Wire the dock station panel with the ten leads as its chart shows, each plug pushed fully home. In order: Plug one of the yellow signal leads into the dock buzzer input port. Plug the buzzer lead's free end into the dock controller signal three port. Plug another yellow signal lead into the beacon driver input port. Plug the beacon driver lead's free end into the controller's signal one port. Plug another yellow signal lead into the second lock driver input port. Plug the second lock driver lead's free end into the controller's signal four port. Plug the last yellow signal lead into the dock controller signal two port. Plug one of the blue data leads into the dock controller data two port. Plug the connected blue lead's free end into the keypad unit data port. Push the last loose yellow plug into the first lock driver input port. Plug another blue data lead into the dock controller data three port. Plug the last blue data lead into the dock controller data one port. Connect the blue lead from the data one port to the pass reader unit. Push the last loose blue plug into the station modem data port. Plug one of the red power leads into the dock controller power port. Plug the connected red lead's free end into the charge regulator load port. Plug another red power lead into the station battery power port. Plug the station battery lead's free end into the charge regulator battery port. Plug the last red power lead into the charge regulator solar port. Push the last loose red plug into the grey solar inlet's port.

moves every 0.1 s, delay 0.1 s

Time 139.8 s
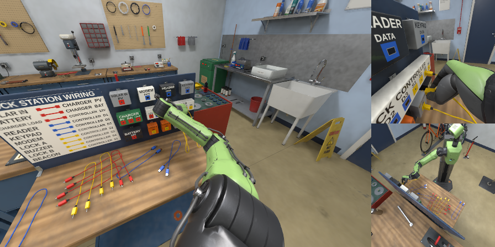C535 R489599413483578560591488541003t516534624i516558625m507546562r490543556e533596343 E440536

hold
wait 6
R496499492504497500500t502515495i503484494
R491501483508492499500t502520493i504480492
R484511474510486499500i504479491
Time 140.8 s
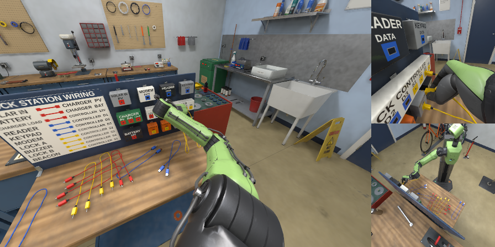C535 R488598411482577561590487542003t516534624i516558625m507546562r490543556e534596342 E440536

R478522469510480500500t502523491i503477489
R477530466506478501500t504527489i501473486
R479534464502478502500t506531486i503469483
R482536462500479502500t507535482i508466481
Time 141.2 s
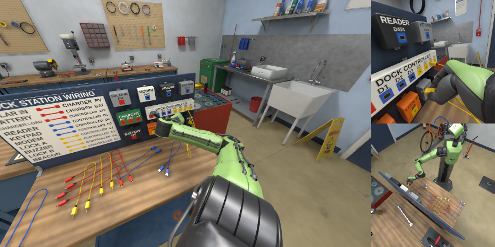C535 R480606399466569564576480562002t515535624i516557625m507546563r490543556e547597338 E440536

R487534460498479502500t507539479i508463478
R493533459496480502500t507542476i509460474
R498533459493482500500
R501536461490485498500
